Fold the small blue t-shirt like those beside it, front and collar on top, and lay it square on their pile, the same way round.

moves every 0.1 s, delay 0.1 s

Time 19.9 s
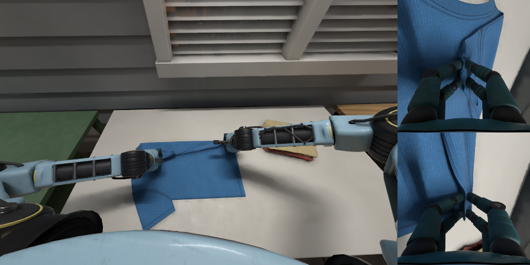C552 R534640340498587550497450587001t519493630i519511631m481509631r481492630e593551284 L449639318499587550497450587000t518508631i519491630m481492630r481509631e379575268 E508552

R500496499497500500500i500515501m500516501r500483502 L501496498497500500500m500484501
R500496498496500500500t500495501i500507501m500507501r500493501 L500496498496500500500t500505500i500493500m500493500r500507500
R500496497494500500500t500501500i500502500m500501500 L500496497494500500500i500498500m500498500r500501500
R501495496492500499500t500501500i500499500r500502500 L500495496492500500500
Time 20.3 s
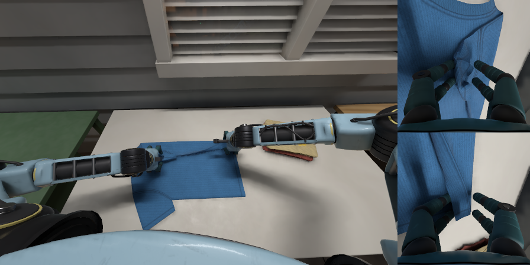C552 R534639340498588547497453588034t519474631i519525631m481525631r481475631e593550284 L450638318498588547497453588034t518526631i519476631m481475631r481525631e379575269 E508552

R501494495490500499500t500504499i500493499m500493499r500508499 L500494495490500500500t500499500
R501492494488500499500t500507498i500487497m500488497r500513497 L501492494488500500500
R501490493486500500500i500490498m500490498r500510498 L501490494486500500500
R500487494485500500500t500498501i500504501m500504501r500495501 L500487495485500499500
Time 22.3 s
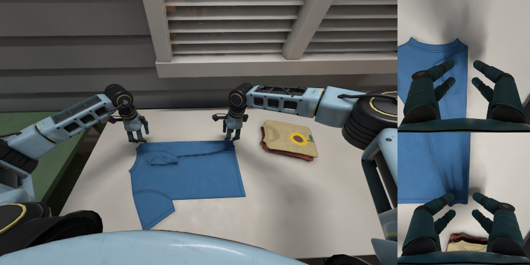C552 R533627344500600500497500600031t519476631i519524631m481524631r481476631e582547289 L431626340500600500497500600033t518524631i519475631m481475631r481524631e384572279 E508552

hold
R501501499 L501501499
R501504499 L501504499
R501508500499500500500 L501508500499500500500
R501513500498500500500 L502513500
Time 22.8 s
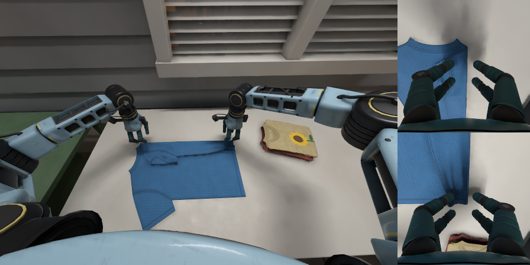C552 R533628344500600500497500600031t519476631i519524631m481524631r481476631e582547290 L431627340500600500496500600033t518524631i519476631m481475631r481524631e384572280 E508552

R502516500 L502516500498500500500
R502518500498500500500 L501519500498500500500
R502519500498500500500 L501519500498500500500
R501518500498500500500 L501519499498500500500
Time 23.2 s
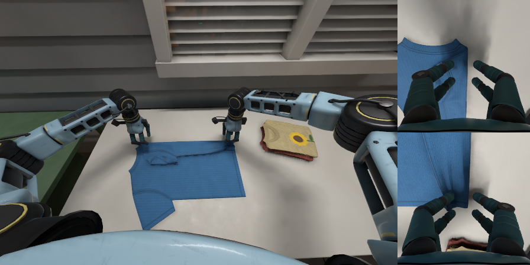C552 R534633344500600497497503600031t519476631i519524631m481524631r481476631e581550290 L432632341500600497496503600033t518524631i519476631m481475631r481524631e386574280 E508552

R501517500498500500500 L501517499498500500500
R501515500 L501516499
R501513499499500500500 L501514499499500500500
R501511499 L501511499
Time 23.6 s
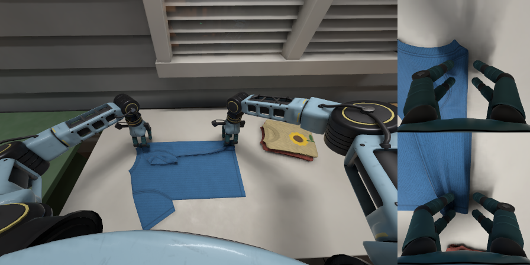C552 R534639345500600495497505600031t519476631i519524631m481524631r481476631e579555291 L432638341500600495496505600033t518524631i519476631m481475631r481524631e387576281 E508552

R501509499 L500509499
R501507499 L500507499
R501506499 L500505499
R501504499 L501504499
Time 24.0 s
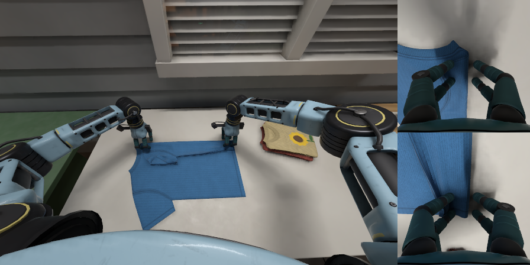C552 R534642345500600495497505600031t519476631i519524631m481524631r481476631e578557291 L432642341500600495497505600033t518524631i519475631m481475631r481524631e388577281 E508552

R501503499
L501501499
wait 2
R500502497501500500500t500505500i500495500m500495500r500505500 L501500498t500495500i500505500m500505500r500496500
R501502495 L501501496501500500500
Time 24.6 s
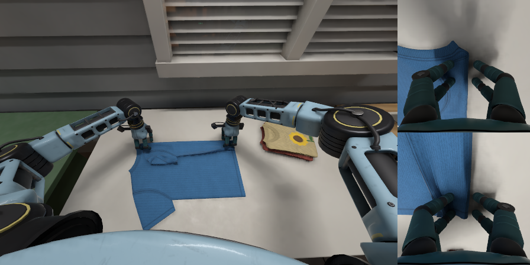C552 R534642345500600495497505600031t519476631i519524631m481524631r481476631e577557292 L432642341500600495497505600033t518524631i519476631m481476631r481524631e388578281 E508552

R501502494502500500500t500505500i500495500m500495500e503495499 L501501495502500500500i500505500r500496500
R501502495t500505500i500495500m500495500r500505500 L501501495t500495500i500505500m500505500r500496500
R501502495502500500500t500505500i500495500m500495500r500504500 L500501495502500500500t500495500i500505500m500504500r500496500
R501502495502500501500t500505500i500495500m500495500r500504500 L501501495502500500500i500505500m500504500r500496500
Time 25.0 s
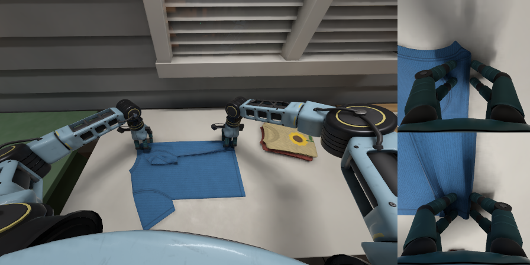C552 R534643344500600496497504600021t519481631i519518631m481519631r481481631e578557292 L432643340500600496497504600022t518519631i519481631m481480631r481520631e387578281 E508552

R501502495503500501500t500505500i500495500m500495500r500504501 L501501495502500501500t500495500i500505500m500504500r500496500
R501502495t500505500i500494500m500495500 L501501496502500501500t500495500i500505500m500504500r500496500
R501503496502500500500t500505500i500494500m500495500r500503501 L500501496502500500500i500505500r500496500
R501503497502500500500t500505500i500494500m500495500r500504501 L500501497502500500500t500495500i500505500m500498501r500496500
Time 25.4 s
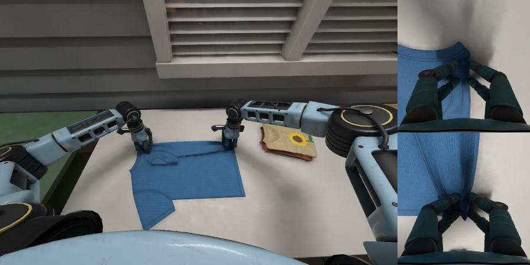C552 R534643343500600498496502600011t519487631i519514631m481513631r481486631e580556291 L432643339500600498497502600011t518513631i519486631m481485630r481515631e386577280 E508552

Rt500505500i500494500m500495500r500504501 Lt500495500i500505500r500496500
Rt500506500i500493500m500494500r500504501 Lt500495500i500505500r500496500
Rt500504500i500492499m500494500r500505500 Lt500495500i500505500r500501500
Rt500501499i500491498m500493499r500506499 Lt500494500i500506500
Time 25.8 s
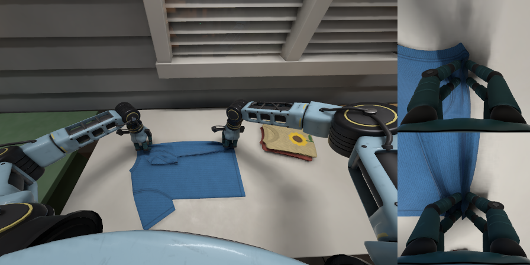C552 R534643342500600500496500600004t519490632i519510633m481509632r481489631e581555291 L432643338500600500497500600004t518509632i519489631m481486630r481511631e385577279 E508552

Ri500495498m500492499r500501500 Lt500493499i500501499r500502500
Rt500504498i500493497m500495498r500503499 Lt500496498i500504498m500501500r500498499
Rt500514494i500479489m500482490r500517492 Lt500487493i500519491m500516494r500483493
Rt500523488i500466478m500469479r500531481 Lt500479487i500533481m500529485r500470484
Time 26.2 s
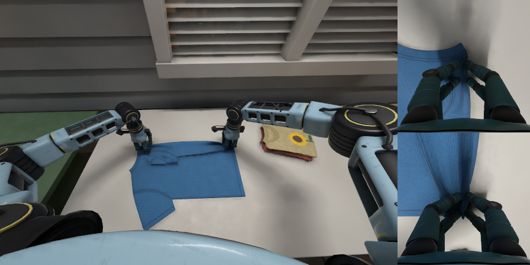C552 R534643342500600500496500600003t519490632i519509633m481507633r481489632e581555291 L432643338500600500497500600002t518506632i519488632m481485631r481513631e385577279 E508552

Rt500528483i500459469m500462470r500538473 Lt500473482i500540472m500535477r500465476
Lm500532478r500468477
Lr500468478
hold
R501503499 L501501500
R501500499 L501498499
R501497499 L500495499
R502492497 L500490498
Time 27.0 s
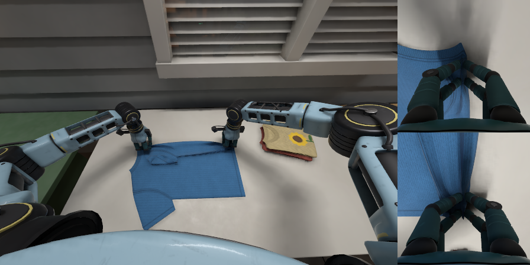C552 R534642342500600500496500600000t518492631i519508633m481507632r481490631e581555291 L432643338500600500497500600000t518505631i519489632m481490629r481507629e385577279 E508552

R502486494 L500484495
R502480489 L500479490
R502476484 L500476484
R502475479 L501475479
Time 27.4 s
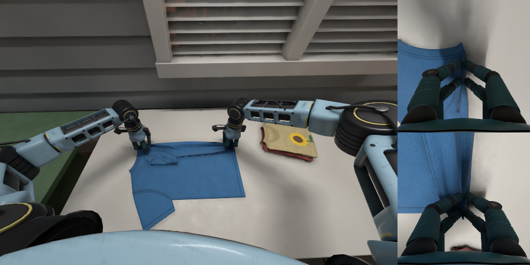C552 R534639340500600500496500600000t518492631i519508633m481507632r481490631e583552289 L432639336500600500497500600000t518505631i519489632m481490629r481507629e384575277 E508552

R502475476 L501475477
R502475475e514482491 L502475475
R501475475e513480490 L502475475
R501475475 L502475475
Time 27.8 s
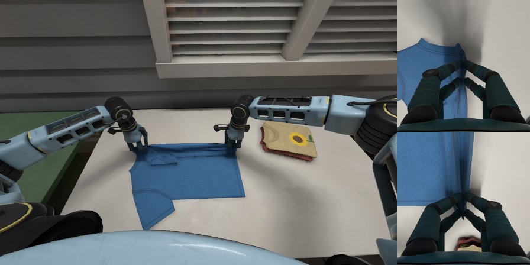C552 R535631334500600500496500600000t518492631i519508633m481507632r481490631e588547287 L432631330500600500497500600000t518505631i519489632m481490629r481507629e380570273 E508552

R502475475 L501475474
R502476474 L501476474
R502476474 L501476474
R502477473 L502476474
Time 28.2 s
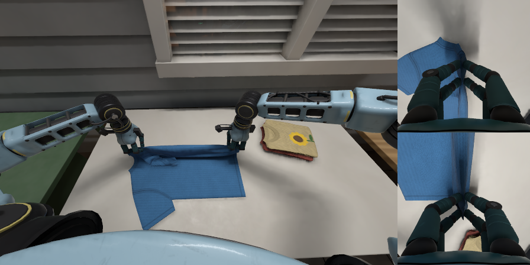C552 R535622326500600501496499600000t518492631i519508633m481507632r481490631e593540283 L432622322500600500497500600000t518505631i519489632m481490629r481507629e377564269 E508552

R501477473 L502476473
R502477473 L502477473
R502477473 L501478473
R502478473 L501478473
